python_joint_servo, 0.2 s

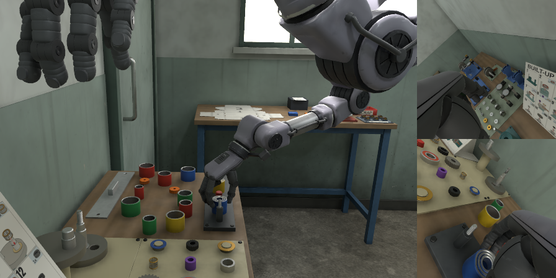R joints -35 2 113 -4 -40 7, 276 -290 47, 2 -2 -100, 100 -6 2, 39, tips 15 16 125, 23 70 125, 5 71 126, -12 43 56, -28 40 51. L joints 59 -7 79 144 110 -146, 679 185 465, 0 0 -100, -65 -76 0, 96, tips 15 12 123, 26 -105 124, 5 -106 125, -16 -106 122, -40 -102 103. Torso joints 603. Base. Camera 731 492 484, -45 -85 -27, -88 47 2
right.servo_j([-0.610, 0.038, 1.978, -0.063, -0.704, 0.119])
right.gripper.move(0.039)
right.move_thumb(0.015, 0.016, 0.125)
right.move_index(0.023, 0.070, 0.125)
right.move_middle(0.005, 0.071, 0.126)
right.move_ring(-0.012, 0.043, 0.056)
right.move_little(-0.028, 0.040, 0.051)
left.servo_j([1.025, -0.125, 1.371, 2.515, 1.912, -2.544])
left.gripper.move(0.096)
left.move_thumb(0.015, 0.012, 0.123)
left.move_index(0.026, -0.105, 0.124)
left.move_middle(0.005, -0.106, 0.125)
left.move_ring(-0.016, -0.106, 0.122)
left.move_little(-0.040, -0.102, 0.103)
torso.move(0.603)
base.move(0.000, 0.000, 0.000)

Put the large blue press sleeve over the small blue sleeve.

right.servo_j([-0.609, 0.038, 1.976, -0.063, -0.703, 0.119])
right.gripper.move(0.045)
right.move_thumb(0.015, 0.013, 0.124)
right.move_index(0.023, 0.076, 0.125)
right.move_middle(0.005, 0.076, 0.126)
right.move_ring(-0.012, 0.042, 0.057)
right.move_little(-0.028, 0.040, 0.052)
